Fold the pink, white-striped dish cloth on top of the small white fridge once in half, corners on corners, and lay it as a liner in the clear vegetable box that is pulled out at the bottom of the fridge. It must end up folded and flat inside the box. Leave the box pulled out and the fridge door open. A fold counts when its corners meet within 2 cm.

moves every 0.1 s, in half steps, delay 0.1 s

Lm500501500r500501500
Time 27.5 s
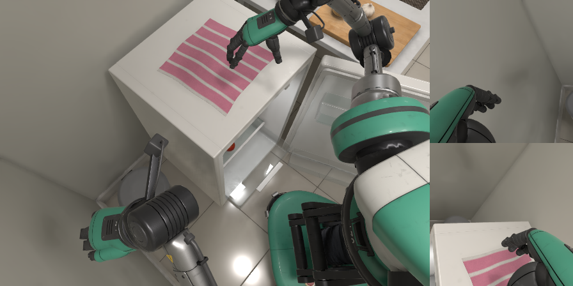C566 R520642367500600500400500494096t515488623i521606624m504606625r487607622l472604602e600651391 L457628263500600500600500506096t515512623i521394624m504394625r487393622l472396602e523617200

R499510510500496500500t500506501i500494501m500494500r500494500l500496502 L507506519502508504500t500494501i500506501m500506500r500506500l500504502
R499526526500488500500t500511501i500489501m500488500r500488500l500491504 L517518548501520511500t500489501i500511501m500512500r500512500l500509504
R499540538500482500500t500511501i500488501m500488500r500488500 L524528573503526515500t500488501i500512501m500512500r500512500
R496546544500482500500t500512500i500488500m500488500r500488500l500496502 L530532588503528515500t500487500i500512500m500512500r500512500
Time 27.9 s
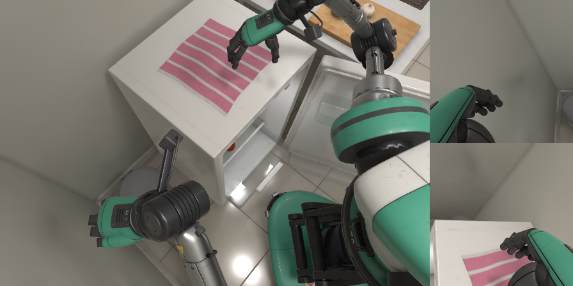C566 R519645370500600500401500488085t515496624i521596626m504597625r488597622l472598605e602653391 L459631270494600501600506496085t515503624i521404626m504403625r488403622l472402605e522618200

R495548549500482500500t500512500i500489500m500488500r500488500l501495503 L531534593503528515500t500488500i500511500m500512500r500512500l501505503
R495550549500482500500t500512500i500490500m500488500r500488500l501490503 L531536593504530517500t500488500i500511500m500512500r500512500l501510503e492518522
R496550544500482500500t500512500i500489500m500488500r500488500l500485502 L532538585504530517500t500488500i500511500m500512500r500512500l500515502e494516516
R496548541502482501500t500511500i500490500m500490500r500494500l500485501 L536538578504528517500t500499500i500503500m500503500r500505500l500510501
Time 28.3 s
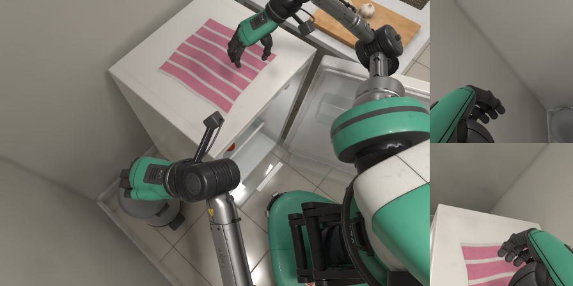C566 R518656380501600500403501474057t515511624i521583626m504582625r488582622l473588609e607657389 L465638290483598505595518475055t515489624i521418626m504418625r488418622l473412609e520623204

R497546540500484503500t501511499i500495499m500497499r500495500l500493500 L539536568507526516500t500488498i500506499m500503499r500505500l500507500
R499544538500486500500t500499500i500498500m500498500l500499500 L540536558510526516500t499500500i500503500m500503500l500503500
R497540534500488500500t499500500i500499500m500498500r500497500l500499500e507498498 L539538549511524518500t500497500i500504500m500505500r500503500l500504500
R497538531502488501500t500512498i500492499m500495500 L542540544513524516500t500494500i500504500m500502500r500502500
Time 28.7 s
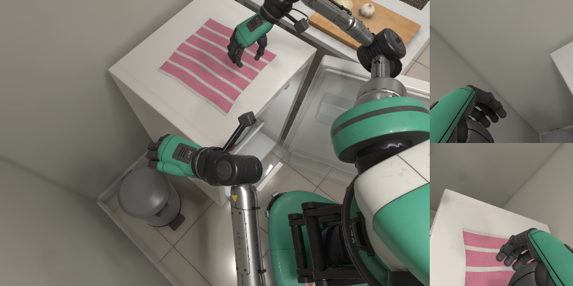C566 R517666389500600500407500463042t515519624i521575625m504576625r488576622l473578609e609659387 L472646305472595514585531458043t515482624i521424625m504423625r488424622l472422609e519628206

R498540530502488501500t500501500i500499500m500499500 L543538539513524516500t502475494i500513497m500505498
R499540528500488503500 L543538536514524517500t500497500i500503500m500501500e499532486
R499542526499488502500t500494501 L544538535514524517500t500508501i500496501
R499544523500488500500 L544536535513524516500
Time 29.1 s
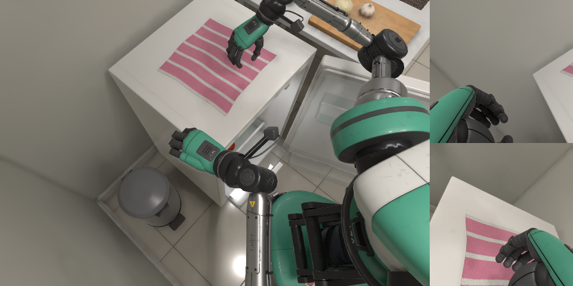C566 R517675395499600499411499455038t515521624i521573625m504574625r488575622l473577609e610659387 L481654314464589529572546448026t515470623i521432625m504427624r488426622l472424609e518636203

R498550514500492500500 L538536533511520515500
R499556504 L532532533510518513500
R502548501 L528526529508514509500
R503532500502500501500 L521516521503508505500
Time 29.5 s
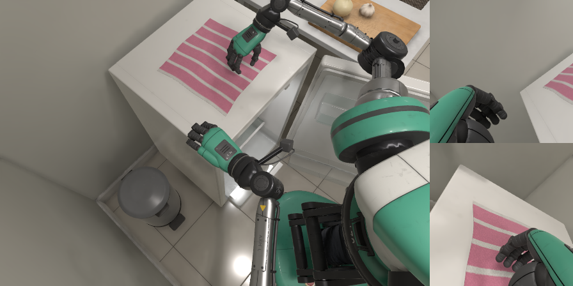C566 R516686398499600499413499450039t515520624i521574625m504574625r488575622l473577609e611661386 L489662322460582541558558442039t515480624i521426626m504426625r488426622l472424609e518644203

R501518498 L515512513503504503500
R500512500 L511508509503504503500
R500508500 L506506505
hold
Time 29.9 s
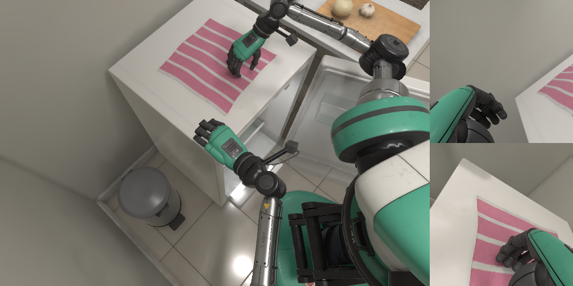C566 R516690398499600499413499450039t515520624i521574625m504574625r488575622l473577609e612662385 L492664325459580544554560442039t515480624i521426626m504426625r488426622l472424609e518648204

hold
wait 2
R500504500
R500508500
R500506500
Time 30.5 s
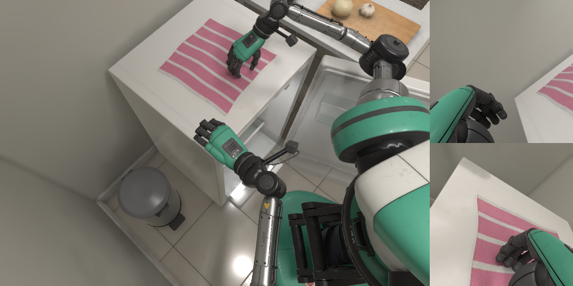C566 R516691398499600500413499450039t515520624i521574625m504574625r488575622l473577609e612662385 L492664325459580544554560442039t515480624i521426626m504426625r488426622l472424609e518648204

hold
hold
R500506500
R500510500
R501512498
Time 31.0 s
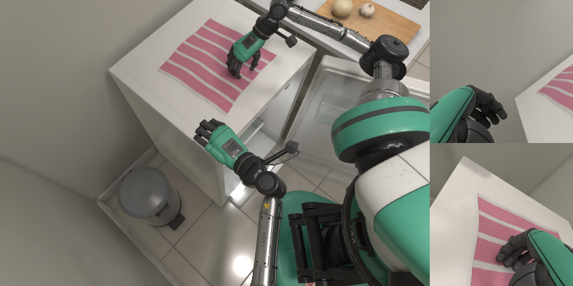C566 R516691398499600500413499450039t515520624i521574625m504574625r488575622l473577609e612663385 L492664325459580544554560442039t515480624i521426626m504426625r488426622l472424609e518648204

hold
hold
hold
R505508497 L510504501e498496499
R515506492 L526512501502502501500e500504497
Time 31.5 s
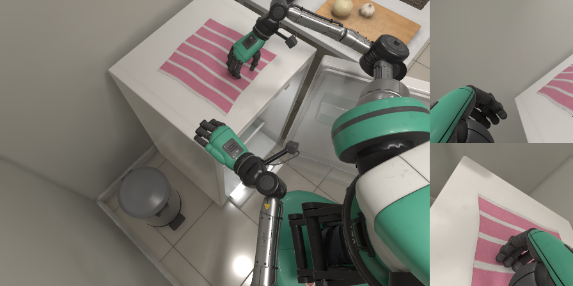C566 R516691398499600500413499450039t514520624i521574625m504574625r488575622l473577609e612663385 L492664325459580544554560442039t515480624i521426626m504426625r488426622l472424609e518648204

R527504481497502500500 L544524501506508505500e502526491
R539504470497504500500t503499501e535530472 L562534501512512510500e507548485
R550504464500506500500e544536461 L578542501516516511500e512564486
R552504460500508500500t504498501e551526456 L585548502516516511500e518570489
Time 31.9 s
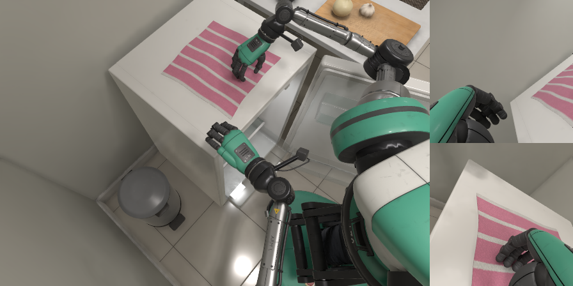C566 R521691394499600500413499451038t513521624i521574625m504574625r488575622l473577609e617666382 L501669325458576550549565442039t515480624i521426626m504426625r488426622l472424609e518653203

R551504462498506499500 L580548502515516510500e521568491
R543506468497506500500 L568540503513516509500e521560491
R526506482 L538524501508510507500e514536493
R509506492 L511508502e504512498
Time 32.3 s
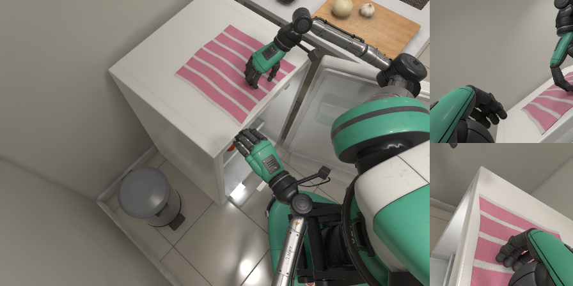C566 R532692387499600500410499456038t515521625i521574625m504574625r488575622l473577609e627670373 L518678326459566563536575445039t515480624i521426626m504426625r488426622l472424609e522668200

Rt502498500
Rt502498500 L499502502
R504506498t502498500
R512506489 L503502503502500501500
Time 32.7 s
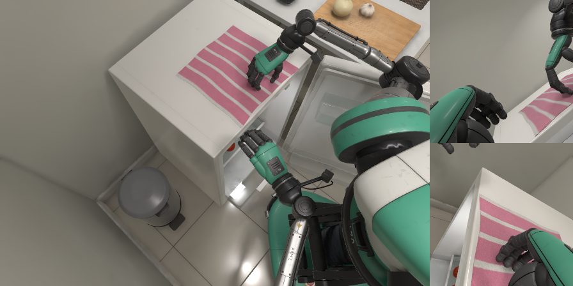C566 R533692386499600500410499456039t515520624i521574625m504574625r488575622l473577609e628670373 L519679327459565564535576445039t515480624i521426626m504426625r488426622l472424609e523669200

R520508480499498502500 L506504505502502501500
R524506475499496502500t502498500 L506506508502502501500
R522502477 L506508508502502501500
R515484486498498499500 L508510509502502501500
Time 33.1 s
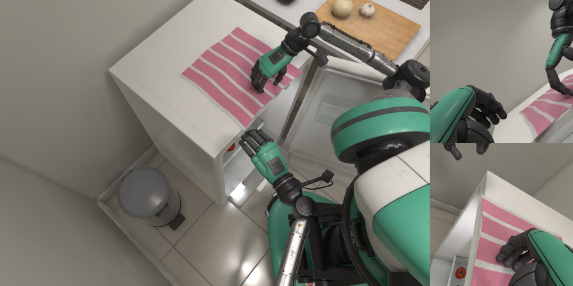C566 R536692382499600500411499455039t515520624i521574625m504574625r488575622l473577609e630672369 L520680328459564565533577446039t515480624i521426626m504426625r488426622l472424609e523671201

R508466497499500502500t502495500i500503500m500503500r500503500l500503500 L509512511503502500500
R519460508494502510500t499494500i500506500m500506500r500506500l500506500 L509512511503502500500
R538464517489502522500 L509510508503502503500
R554468526488502526500t498498500 L509508508503502503500
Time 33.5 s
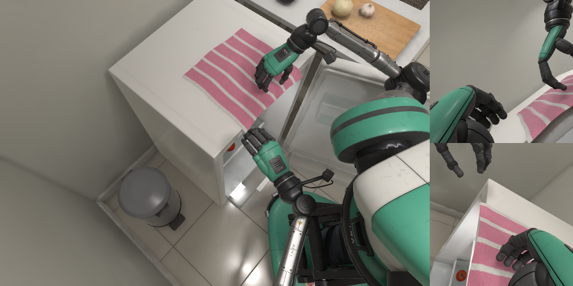C566 R539686381496600498411496455047t517515624i521577625m504577625r488578622l473580609e632673367 L522683330460562567532578447039t515480624i521426626m504426625r488426622l472424609e524674202

R565472532488504526500e520530449 L508508507502502501500
R571476534486504525500e516524453 L506510508502504501500
R574482537486502525500e511524459 L506510508
R574490537486502525500 L506510508503502500500
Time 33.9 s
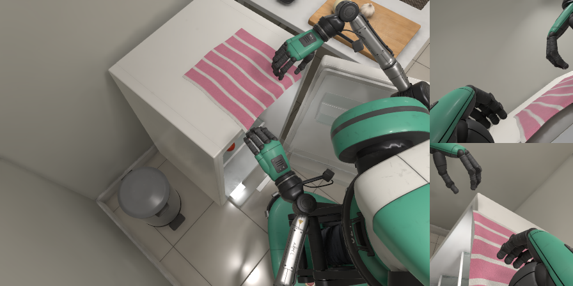C566 R552680387476596489413473459052t515513624i521580625m504580625r488580622l473583609e636680356 L523684332460561569530579447039t515480624i521426626m504426625r488426622l472424609e526676203

R572498536488504524500 L506510508e500506506
R572512536489508525500 L508508507502502501500
R571524534489512528500 L508508507503502503500
R566532530488512526500 L505508507
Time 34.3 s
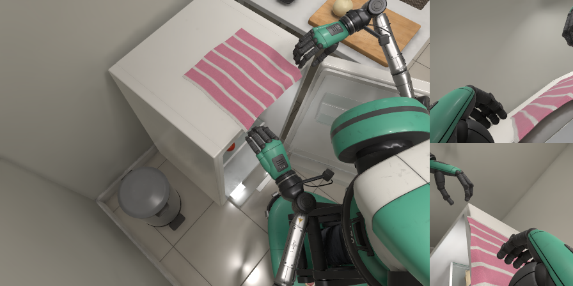C566 R567679395457588482419453465052t515513624i521580625m504580625r488580622l473583609e637685349 L525687333461560570529580448039t515480624i521426626m504426625r488426622l472424609e526677205

R557532525489512525500 L505506507502502501500
R532520515 L503504503
R509508505499502504500
R500500500500500500500
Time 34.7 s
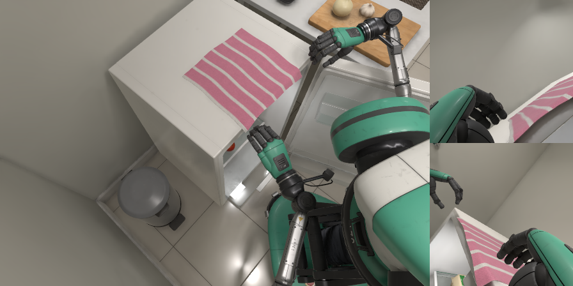C566 R578684400440578480426437475052t515513624i521580625m504580625r488580622l473583609e635690343 L526688335461558572527581449039t515480624i521426626m504426625r488426622l472424609e527679205

hold
R500498500 L500500503
L491506516
L482512530
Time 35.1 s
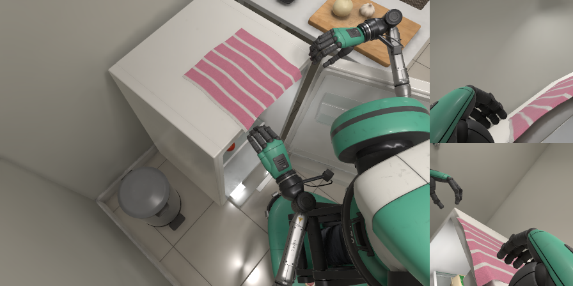C566 R578684400440578480426437475052t515513624i521580625m504580625r488580622l473583609e635691343 L526688335461558571527581449039t515480624i521426626m504426625r488426622l472424609e527679206

L477516539e501504533
L476518540e501502535
L477522539e505506534
L481524531
